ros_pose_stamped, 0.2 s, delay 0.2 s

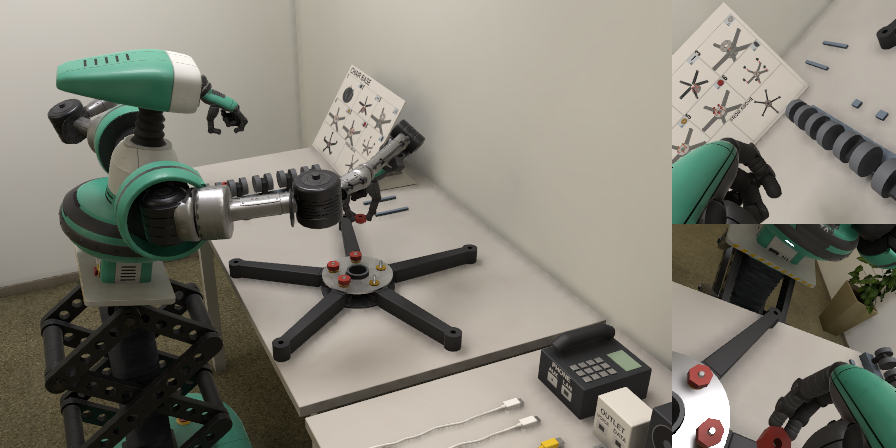R 534 -93 140, -2 0 -100, -89 46 2, 21, tips 16 29 124, 24 66 125, 7 64 125, -10 43 56, -22 42 51. L 356 462 182, 1 1 -100, -97 26 -1, 21, tips 17 -22 107, 17 -72 108, 7 -44 75, -9 -40 66, -22 -39 60. Base. Camera -85 -1573 954, 31 83 -46, 93 -37 -3
right_pose: {position: {x: 0.5339, y: -0.0927, z: 0.1395}, orientation: {x: 0.521, y: -0.853, z: -0.005, w: 0.007}}
right_gripper: {position: 0.0213}
right_thumb: {thumb_x: 0.0159, thumb_y: 0.0285, thumb_z: 0.1239}
right_index: {index_x: 0.0239, index_y: 0.0657, index_z: 0.1252}
right_middle: {middle_x: 0.0065, middle_y: 0.0639, middle_z: 0.1249}
right_ring: {ring_x: -0.0104, ring_y: 0.0425, ring_z: 0.0561}
right_little: {little_x: -0.0219, little_y: 0.0420, little_z: 0.0510}
left_pose: {position: {x: 0.3562, y: 0.4624, z: 0.1821}, orientation: {x: -0.610, y: 0.792, z: -0.001, w: 0.008}}
left_gripper: {position: 0.0210}
left_thumb: {thumb_x: 0.0170, thumb_y: -0.0218, thumb_z: 0.1068}
left_index: {index_x: 0.0169, index_y: -0.0716, index_z: 0.1079}
left_middle: {middle_x: 0.0066, middle_y: -0.0440, middle_z: 0.0748}
left_ring: {ring_x: -0.0095, ring_y: -0.0403, ring_z: 0.0657}
left_little: {little_x: -0.0216, little_y: -0.0391, little_z: 0.0598}
base: {forward: 0.0000, left: 0.0000, turn_left: 0.000}

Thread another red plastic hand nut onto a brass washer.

right_pose: {position: {x: 0.5403, y: -0.1458, z: 0.1350}, orientation: {x: 0.711, y: -0.703, z: 0.000, w: 0.019}}
right_gripper: {position: 0.0063}
right_thumb: {thumb_x: 0.0180, thumb_y: 0.0476, thumb_z: 0.1179}
right_index: {index_x: 0.0222, index_y: 0.0555, index_z: 0.1223}
right_middle: {middle_x: 0.0062, middle_y: 0.0542, middle_z: 0.1212}
right_ring: {ring_x: -0.0107, ring_y: 0.0424, ring_z: 0.0561}
right_little: {little_x: -0.0213, little_y: 0.0415, little_z: 0.0513}
left_pose: {position: {x: 0.3561, y: 0.4623, z: 0.1821}, orientation: {x: -0.610, y: 0.793, z: -0.001, w: 0.008}}
left_thumb: {thumb_x: 0.0165, thumb_y: -0.0224, thumb_z: 0.1072}
left_index: {index_x: 0.0167, index_y: -0.0710, index_z: 0.1077}
left_middle: {middle_x: 0.0060, middle_y: -0.0437, middle_z: 0.0745}
left_ring: {ring_x: -0.0095, ring_y: -0.0396, ring_z: 0.0654}
left_little: {little_x: -0.0213, little_y: -0.0392, little_z: 0.0592}
